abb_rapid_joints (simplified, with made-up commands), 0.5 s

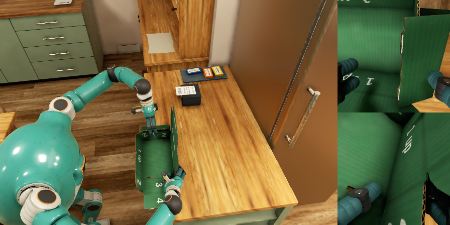R joints 79 64 -51 95 125 -44 -3, 571 -59 877, 14 87 -47, 84 14 52, 30, tips 0 -24 145, 12 24 146, -12 24 147. L joints 106 68 -52 108 98 -95 -28, 507 147 972, 12 -17 -98, 8 98 -16, 80, tips 0 49 146, 12 -49 147, -12 -49 146. Torso joints 376. Base. Camera 490 -683 1898, 8 70 -71, 99 -14 -3
T_ROB_R: MoveAbsJ [78.8,64.4,-51.2,95.1,124.9,-43.6,-2.5], v10, fine, tool0;
T_ROB_R: g_MoveTo 30.4;
T_ROB_R: Set_thumb [0.0,-23.6,144.8];
T_ROB_R: Set_index [11.5,24.1,146.4];
T_ROB_R: Set_middle [-11.5,23.6,146.8];
T_ROB_L: MoveAbsJ [106.3,67.9,-52.0,107.8,98.0,-94.8,-28.2], v10, fine, tool0;
T_ROB_L: g_MoveTo 80.2;
T_ROB_L: Set_thumb [0.0,48.5,145.6];
T_ROB_L: Set_index [11.5,-49.0,146.7];
T_ROB_L: Set_middle [-11.5,-48.6,146.3];
Set_torso [376.2];
Set_base [0.0,0.0,0.0];

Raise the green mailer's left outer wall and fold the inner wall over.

T_ROB_R: MoveAbsJ [78.7,64.1,-52.1,94.9,124.1,-43.0,-2.6], v20, fine, tool0;
T_ROB_R: g_MoveTo 43.4;
T_ROB_R: Set_thumb [0.0,-37.8,147.8];
T_ROB_R: Set_index [11.5,21.0,146.2];
T_ROB_R: Set_middle [-11.5,23.7,146.9];
T_ROB_L: MoveAbsJ [123.4,53.9,-67.6,105.8,97.2,-102.5,-13.1], v150, fine, tool0;
T_ROB_L: g_MoveTo 80.3;
T_ROB_L: Set_thumb [0.0,48.9,145.6];
T_ROB_L: Set_index [11.5,-48.2,146.7];
T_ROB_L: Set_middle [-11.5,-48.4,146.3];
Set_torso [375.1];
Set_base [0.1,0.0,0.0];
